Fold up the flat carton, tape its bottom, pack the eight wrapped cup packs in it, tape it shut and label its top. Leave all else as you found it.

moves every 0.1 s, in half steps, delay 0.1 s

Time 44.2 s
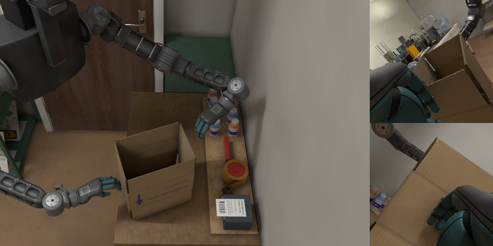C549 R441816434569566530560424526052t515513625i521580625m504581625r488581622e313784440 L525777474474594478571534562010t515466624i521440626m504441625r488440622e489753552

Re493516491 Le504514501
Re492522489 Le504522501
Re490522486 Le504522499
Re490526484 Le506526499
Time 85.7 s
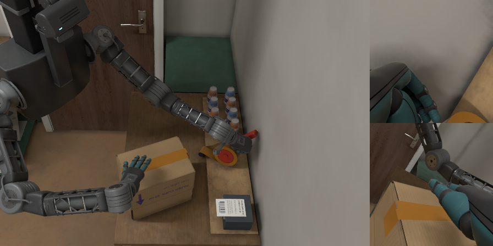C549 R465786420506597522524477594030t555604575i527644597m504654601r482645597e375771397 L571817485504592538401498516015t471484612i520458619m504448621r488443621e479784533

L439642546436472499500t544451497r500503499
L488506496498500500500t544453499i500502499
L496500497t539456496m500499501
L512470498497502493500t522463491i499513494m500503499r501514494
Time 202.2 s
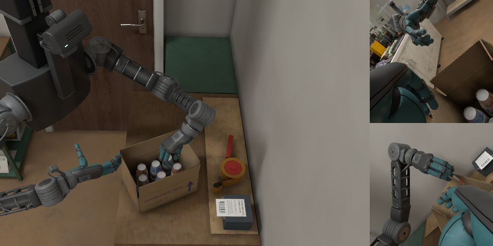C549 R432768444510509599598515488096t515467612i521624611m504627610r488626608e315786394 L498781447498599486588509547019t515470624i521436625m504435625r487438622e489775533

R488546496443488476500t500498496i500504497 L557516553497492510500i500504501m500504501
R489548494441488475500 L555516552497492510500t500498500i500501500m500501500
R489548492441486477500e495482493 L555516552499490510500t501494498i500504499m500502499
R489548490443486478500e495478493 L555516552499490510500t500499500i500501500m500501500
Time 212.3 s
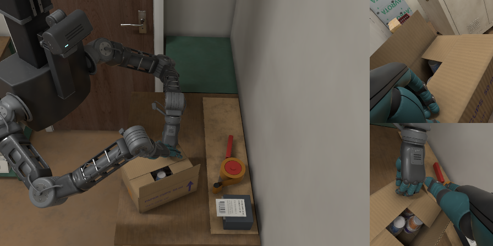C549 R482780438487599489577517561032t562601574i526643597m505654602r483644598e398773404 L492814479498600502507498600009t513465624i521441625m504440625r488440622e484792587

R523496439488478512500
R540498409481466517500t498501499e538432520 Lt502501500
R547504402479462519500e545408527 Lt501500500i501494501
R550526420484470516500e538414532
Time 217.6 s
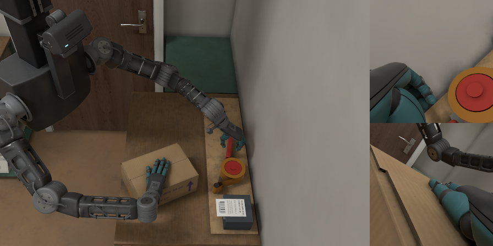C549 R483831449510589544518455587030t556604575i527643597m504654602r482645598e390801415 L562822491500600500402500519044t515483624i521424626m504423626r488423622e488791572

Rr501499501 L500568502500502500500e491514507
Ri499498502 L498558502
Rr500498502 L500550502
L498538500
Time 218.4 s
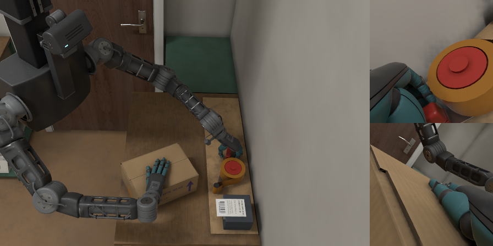C549 R483831449510589544518455587030t556604575i527643597m504654602r482645598e390801415 L562840491500600500402500520044t515483624i521424626m504423626r488423622e486796572

Rt498500500m501498502r501499501
Lt500495500i500506500m500506499r500505500
Rt499500500 Lt500494500i500506500m500506500r500505500
Rt498500500 Lt500494500i500506500m500506500r500505500
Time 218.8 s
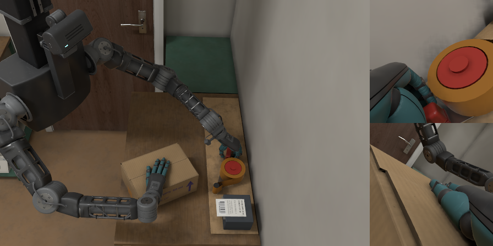C549 R483831449510589544518455587029t554604574i527643597m505653602r483645598e390801415 L562840491500600500402500520034t515478625i521429626m504429626r488428622e486796572

Rt499500500m500498502 Lt500495500i500506500m500505500r500505500
Lt500495500i500506500m500506500r500506500
Rt501499501 Lt500495500i500506500m500506500r500506500
Rt502499501m500498503 L500500500t500499500i500506500m500505500r500506500
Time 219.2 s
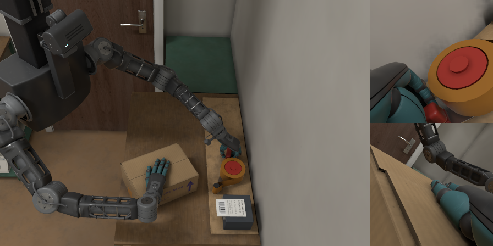C549 R483831449510589544518455587029t552605574i527643597m504653602r483645597e390801415 L562839492500600500402500520022t515473625i521436626m504436626r488434622e486796572

Rm500497503 Lt501493498i500504499m500502499r500507500
Rt503499500i499499502m500498503 Lt502479493i500510496m500505497
Rt502500500r500499501 Lt504466486i499516493m500508496r500505498
Lt504463484i499518492m500509496r501507497
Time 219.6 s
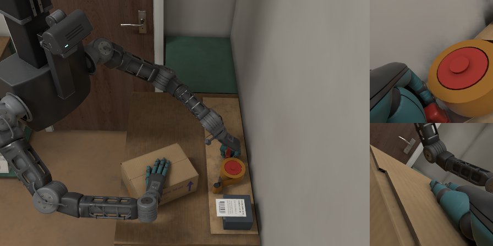C549 R483831449510589544518455587029t554604574i527643597m504653602r483645597e390801415 L562839491500600500402500520018t515472625i521439626m504439625r487440623e486796572

Rt501500500i499496504m500498502 Li499519492m501510496
Rt501499500i499495505m500499501r500499502 Lr501506498
Ri499496504
R498510500i500499500m501497502 Lm500509496
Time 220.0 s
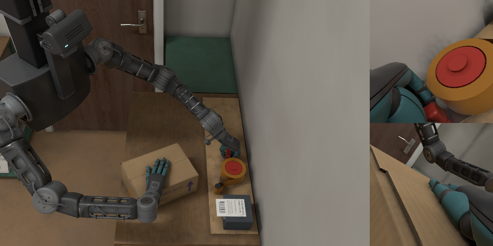C549 R483831449510589544518455587029t555604574i526643597m504654602r482645597e390801415 L562840491500600500402500520016t516470624i521439625m505440625r488440622e486796572

Rt500500501r499500500
Rt501499501r500499500
Ri499498502m500496504
Rt501499501i500499501m500497504r500499501 Le491516493
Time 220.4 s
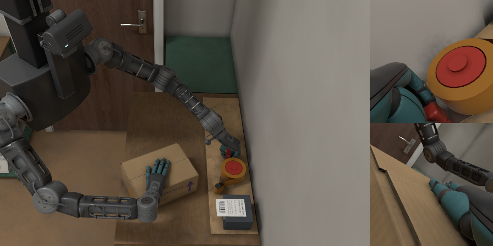C549 R483831449509589544518455588029t555604574i527643596m504653601r482645597e390801415 L562840492500600500402500520016t516470624i521439625m504440625r488440622e486796572

Rt501499501r500499502 Le480532483
Rr500498502 L498502500500500500500e473542476
Rr500498502 Le472540472
Rt501500500r500499501 Le470540467
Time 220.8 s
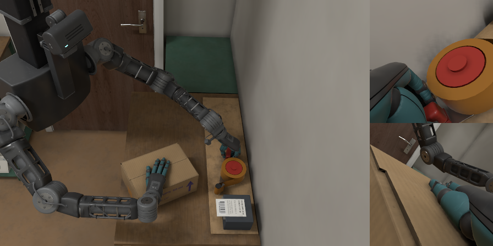C549 R483831449509589544518455588029t555604575i527643596m504653602r482645597e390801415 L562839491500600500402500520016t516470624i521439625m504440625r488440622e483801569

Rr500499502 Le469536465
Ri500499502 L498502502e471532465
Rm501497503r500498502 Le481520477
Rt501499500 L500502502
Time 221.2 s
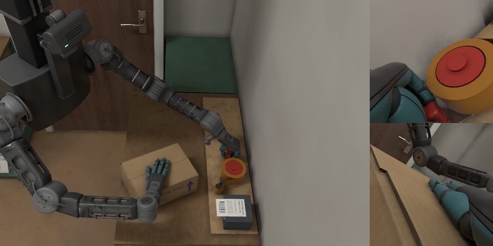C549 R483831449510589544518455588030t556604574i527644596m504653602r482645597e390801415 L562839491500600499402500520016t516470624i521439625m504440625r488441622e477808563

Ri500498503m501497504r500499501 Lt502465484
Rt500499500r500498501
Rt500500501m500497504
Ri499499501 L498496500504500501500
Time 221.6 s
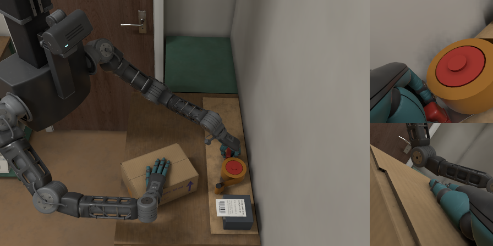C549 R483831449510589544518455588030t555604574i527644597m505653602r482645597e390801415 L562839491500600500402500520015t516470624i521439625m504440625r488441622e476809561

Rr500497503 L496476497517504496500
Rr501498503 L497450493531508492500
Rt501499500i500499501 L497428492540518490500t501466485r501507497
Rm501497503 L497424490542526488500
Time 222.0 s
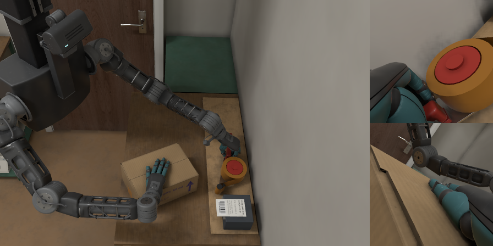C549 R483831449510589544518455587030t556604574i526644597m504653602r482644597e390801415 L562835492502599511403500523015t517469624i521438626m504439625r488440622e478807559

Rt500499500r501499502 L495438493538530487500t499467486i499522491
Rt500500501i500498502r500499501 L493454495530532486500
L490462497526532488500
L491462495524532487500
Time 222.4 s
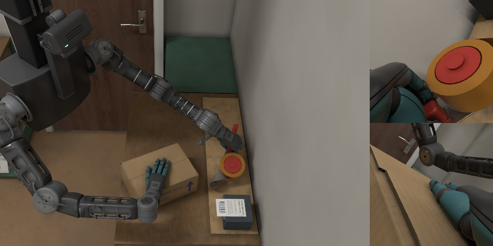C549 R483831449510589544518455587029t555604574i527644597m505653602r483645598e390801415 L562823491514593533408500538015t517469624i522438626m504439625r488441622e482801558

Rm500498503 L491458495522538485500
L490456497521546483500
Rt500499500 L490454499521550481500
Rm500496504 L490452499521550479500t500466485r500506498
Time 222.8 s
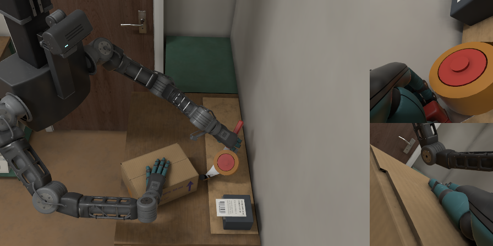C549 R483831449510589544518455587030t556604574i526643597m504654602r482645597e390801415 L560814490536583542423501564016t516470624i523439626m504439625r488440622e484799563

Rt500499500 L490448499515550480500
Rt500500501r500499502 L488448498509550481500
Rt501500500m500498502 L490446501507548481500
L490446501507548481500
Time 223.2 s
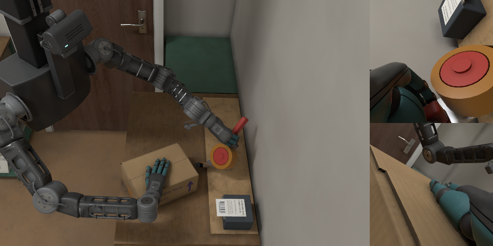C549 R483831449510589544518455587029t554604574i527643597m505653602r483645598e390801415 L559804490561571534451501587016t516470624i523439626m504439625r488440622e485796574

Rr500500501 L492446503507548481500e503464563
Rt499500500 L492444503505550480500
L493442505501558480500
Rt499500501r500498502 L491438505497564479500
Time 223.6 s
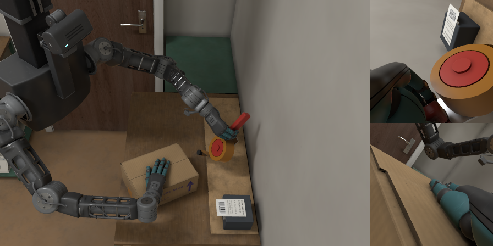C549 R483831449510589544518455587029t554604574i527643597m504653602r482645598e390801415 L558793489579560513483501599016t516470624i523439626m504439625r488440622e486790587

Rr500499500 L493438505495564479500
Rr500499501 L493440505495560481500
Rr500500499 L497444506494556483500
Ri501499501 L499444506494554483500
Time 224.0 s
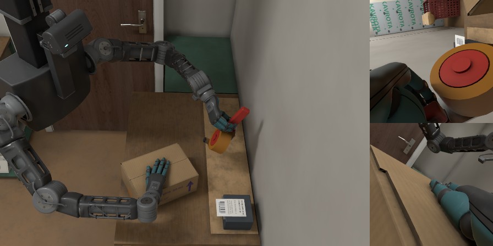C549 R483831449510589544518455587029t554604575i526643597m504653602r482644598e390801415 L556781488585547475527501596016t516470624i523439626m504439625r488440622e484779601

Rr501500499 L501442504494546485500
Rr501500499 L502434502495528491500
Rr501500498 L483434493492514499500
Rt499500500r501500498 L437448475479516507500
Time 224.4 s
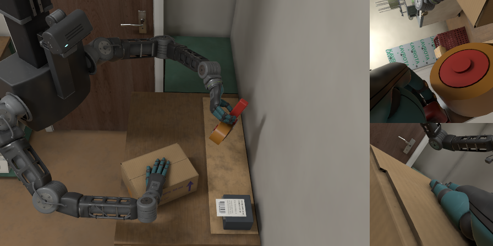C549 R483831449510589544518455587029t554604575i527643597m504653602r482645598e390801415 L556769488577537449555500584016t516470624i523439625m504439625r488440622e485774603

Rr500500498 L397466459466526513500
Rt498500500r500501496 L378478452459530516500
Rt497501500r500502495 L378474450457530516500
Ri500499502r500502495 L380476450457530516500r501508497
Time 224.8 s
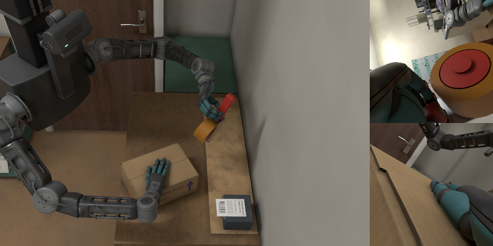C549 R483831449510589544518455587029t552605574i527643597m505653602r482645597e390801415 L538760481566530431566520572016t515470624i523440625m504439625r488439622e483778604

Rr500501499 L380476450457530516500e477586464
Rt497501500r500500502 L380478450457530516500e471594449
Ri500499501m500497503 L399480457464526513500e472584445
Rr500498503 L443488476479516507500e481552463
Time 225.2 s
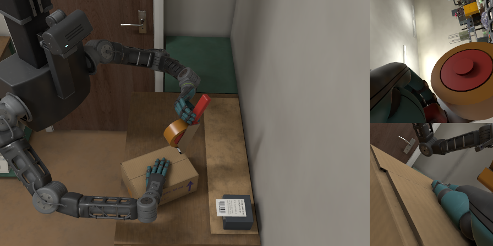C549 R483831449510589544518455587029t551605574i527644596m504654601r483647594e390801415 L513754471547513413575546547016t514471624i523441625m504439625r488439622e477795598

Ri500498502 L483496493e494518485
Ri501499501 L500498502e498502498
Rt499500501m501496504 Lt504464485
Ri501498502 L500500500500500502500
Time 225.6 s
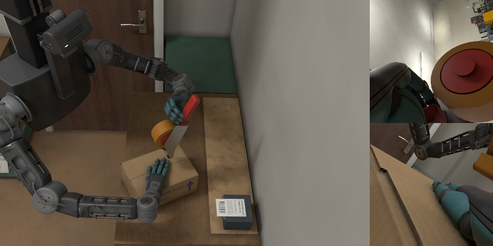C549 R483831449510589544518455588028t549606574i527644596m504654601r483646597e390801415 L505752468540506409577552537016t513472624i523442625m504440625r488438622e475801594

R500510500m501496504r499499501 L485502494498502500500
R500516500t500500501m501497504r499499502 L448506482490508497500t506463485i497517493m500508497
R498518500i500498502 L411510473487514492500
R496518499t501499500m500496505 L396514467485516490500e470548469
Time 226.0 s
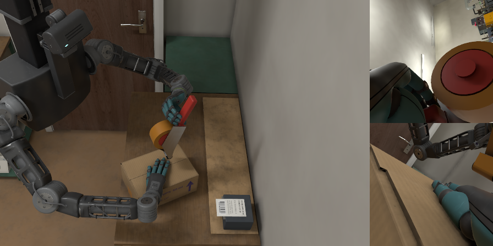C549 R483832449510589544517455587028t551606574i527644596m505654601r482646597e390801415 L501753466538503408578551535016t513472625i523442625m504440625r488438622e473804592

Rt499500500i500497503r500497503 L396510465490512486500
Rt500499500r500495505 L398508463498508484500
Rt503498501r500496503 L397508461505504482500
Rt505498501i499497504r500499500 L395514458508498485500t507463484r501508496
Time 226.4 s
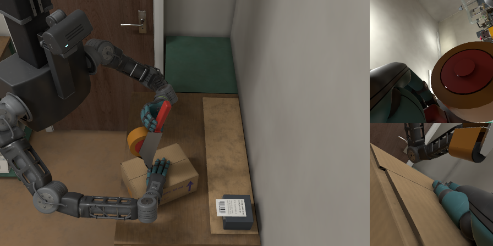C549 R483832449510589544517454587028t549606574i527644596m505654601r482645597e390801415 L479755459530494405586545524016t513472625i522442625m504440625r488439622e470810587

Rt505498501r500499501 L408520464508494489500
L434518480505494497500e549434513
Rt501499500m499495505r499499501 L457518492502494502500t506462484r500505498e512484500
Rt502499500r499498502 L465518493501494504500e476538484
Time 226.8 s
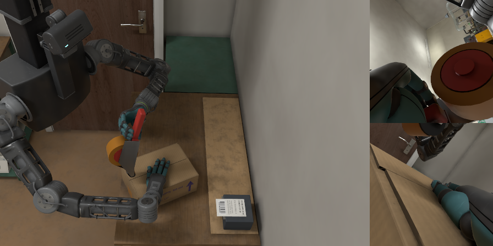C549 R483832449510589545517454587029t552605574i527644596m505654602r483645597e390801415 L461758453533496406588537529016t515472625i522441625m504440625r489440621e479799589

L467520491501492506500e451570473
Rt502499500r500497503 L471518492501492506500e438578469
Ri498497503 L473524492501490504500e428578469
Rt501499501m499495506r500497503 L468546487501488504500e415576473
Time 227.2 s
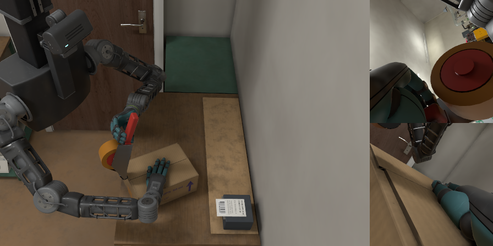C549 R483832449510589545517454587028t551605574i527644597m505653602r482645597e390801415 L455762451537498407586539534016t515472625i522441625m504440625r488439621e471809585

Rt501500501r500497504 L465572479504488503500e408568483
Ri498497504m498496505 L473586474504492499500e440538497
Rt501500500r500497504 L488582474506496489500e489504506
Rt501499500r500498503 L508558473517502466500e549472495
